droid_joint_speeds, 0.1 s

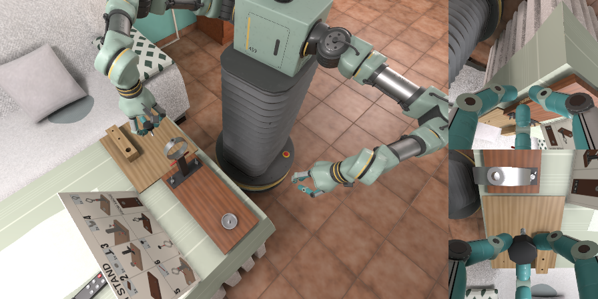R joints 115 16 -110 68 -98 106 -127, 585 -104 1067, 0 0 -100, 77 -64 0, 27, tips 0 -22 145, 18 11 145, -18 10 144. L joints 57 85 -62 115 -96 80 61, 386 360 912, 12 -46 -88, 54 78 -33, 16, tips 0 16 147, 14 -8 146, -14 -8 146. Torso joints 337. Base. Camera 776 347 1656, -39 -31 -87, -61 79 -1

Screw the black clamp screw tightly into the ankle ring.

[0.15, -0.43, -0.04, -0.38, 0.12, 0.25, -1.30, 0.92, 0.000, 0.000, 0.000, 0.000, 0.000, 0.000, 0.000, 0.000, 0.000, 0.00, 0.00, 0.00, 0.00, 0.00, 0.00, 0.00, 0.89, 0.000, 0.000, 0.000, 0.000, 0.000, 0.000, 0.000, 0.000, 0.000, 0.000, 0.000, 0.000, 0.00]
